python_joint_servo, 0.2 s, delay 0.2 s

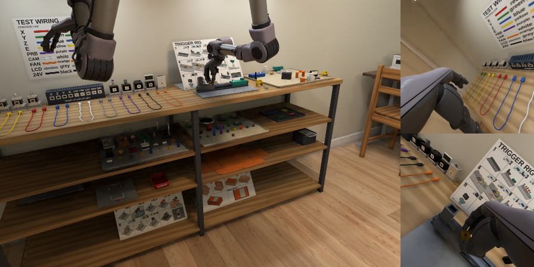R joints -6 17 100 13 -57 8, 454 -372 913, 0 1 -100, 100 -6 0, 20, tips 15 30 124, 22 65 125, 5 64 125, -11 40 64, -27 38 58. L joints 10 16 130 155 106 -143, 472 334 1140, 12 23 -97, -62 -74 -25, 96, tips 15 12 123, 26 -105 124, 5 -106 125, -16 -106 122, -40 -102 103. Torso joints 701. Base. Camera -724 543 1236, 75 -53 -39, -59 -81 -5
right.servo_j([-0.104, 0.305, 1.744, 0.229, -0.996, 0.138])
right.gripper.move(0.020)
right.move_thumb(0.015, 0.030, 0.124)
right.move_index(0.022, 0.065, 0.125)
right.move_middle(0.005, 0.064, 0.125)
right.move_ring(-0.011, 0.040, 0.064)
right.move_little(-0.027, 0.038, 0.058)
left.servo_j([0.178, 0.286, 2.272, 2.705, 1.851, -2.504])
left.gripper.move(0.096)
left.move_thumb(0.015, 0.012, 0.123)
left.move_index(0.026, -0.105, 0.124)
left.move_middle(0.005, -0.106, 0.125)
left.move_ring(-0.016, -0.106, 0.122)
left.move_little(-0.040, -0.102, 0.103)
torso.move(0.701)
base.move(0.000, 0.000, 0.000)

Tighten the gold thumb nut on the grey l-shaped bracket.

right.servo_j([-0.016, 0.071, 1.614, -0.435, -1.182, 0.941])
right.gripper.move(0.004)
right.move_thumb(0.016, 0.038, 0.122)
right.move_index(0.022, 0.059, 0.124)
right.move_middle(0.005, 0.060, 0.123)
right.move_ring(-0.011, 0.040, 0.060)
right.move_little(-0.027, 0.038, 0.055)
